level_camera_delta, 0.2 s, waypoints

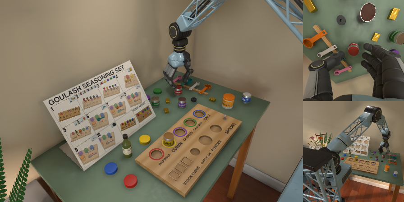R 120 598 1029, 0 100 1, -94 0 -34, 52, tips 0 -39 176, 30 37 178, 0 37 178, -30 37 178. Camera 686, -3 58 82, 100 5 0

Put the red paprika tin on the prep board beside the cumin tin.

R500501500500501500500t500500500i500500500m500499500r500500500
